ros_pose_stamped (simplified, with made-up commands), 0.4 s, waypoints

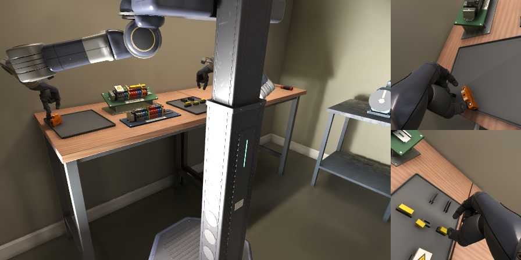R 456 -369 928, 4 1 -100, 100 4 4, 11, tips 15 28 124, 15 65 125, 6 43 74, -10 40 66, -21 39 60. L 569 399 903, 2 -3 -100, -68 73 -4, 23, tips 15 -20 125, 15 -73 126, 7 -43 74, -10 -40 66, -21 -39 59. Base. Camera -579 570 1235, 70 -60 -39, -65 -76 3
right_pose: {position: {x: 0.4559, y: -0.3691, z: 0.9280}, orientation: {x: 0.694, y: 0.720, z: 0.015, w: 0.011}}
right_gripper: {position: 0.0114}
right_thumb: {thumb_x: 0.0151, thumb_y: 0.0279, thumb_z: 0.1241}
right_index: {index_x: 0.0153, index_y: 0.0653, index_z: 0.1255}
right_middle: {middle_x: 0.0061, middle_y: 0.0433, middle_z: 0.0745}
right_ring: {ring_x: -0.0098, ring_y: 0.0402, ring_z: 0.0662}
right_little: {little_x: -0.0215, little_y: 0.0391, little_z: 0.0598}
left_pose: {position: {x: 0.5687, y: 0.3994, z: 0.9034}, orientation: {x: -0.364, y: 0.931, z: -0.017, w: 0.006}}
left_gripper: {position: 0.0225}
left_thumb: {thumb_x: 0.0153, thumb_y: -0.0203, thumb_z: 0.1246}
left_index: {index_x: 0.0154, index_y: -0.0726, index_z: 0.1258}
left_middle: {middle_x: 0.0066, middle_y: -0.0431, middle_z: 0.0742}
left_ring: {ring_x: -0.0100, ring_y: -0.0403, ring_z: 0.0661}
left_little: {little_x: -0.0211, little_y: -0.0395, little_z: 0.0594}
base: {forward: 0.0000, left: 0.0000, turn_left: 0.000}

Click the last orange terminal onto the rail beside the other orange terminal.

right_thumb: {thumb_x: 0.0150, thumb_y: 0.0278, thumb_z: 0.1241}
right_index: {index_x: 0.0153, index_y: 0.0651, index_z: 0.1256}
right_middle: {middle_x: 0.0054, middle_y: 0.0435, middle_z: 0.0741}
right_ring: {ring_x: -0.0098, ring_y: 0.0402, ring_z: 0.0663}
right_little: {little_x: -0.0213, little_y: 0.0392, little_z: 0.0598}
left_pose: {position: {x: 0.5679, y: 0.3975, z: 0.8885}, orientation: {x: -0.358, y: 0.934, z: -0.017, w: 0.005}}
left_gripper: {position: 0.0230}
left_thumb: {thumb_x: 0.0154, thumb_y: -0.0198, thumb_z: 0.1246}
left_index: {index_x: 0.0153, index_y: -0.0726, index_z: 0.1258}
left_middle: {middle_x: 0.0066, middle_y: -0.0432, middle_z: 0.0743}
left_little: {little_x: -0.0208, little_y: -0.0395, little_z: 0.0596}
